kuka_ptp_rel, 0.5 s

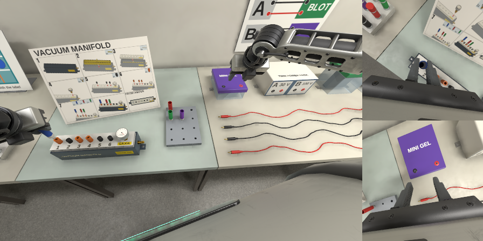R joints 73 71 -85 105 -122 66 61, 498 -388 165, 43 -16 -89, -35 -94 0, 50. L joints 38 62 -45 120 -138 81 59, 467 305 165, 50 11 -86, 20 -98 -1, 17. Torso joints 474. Base. Head -18 54. Camera 109 -22 537, 56 -18 -81, -31 -95 0

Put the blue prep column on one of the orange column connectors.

L: PTP_REL {A1 -0.88, A2 -0.05, A3 -0.38, A4 -0.54, A5 -0.87, A6 -1.16, A7 0.11}
L: GRIP(14.1)
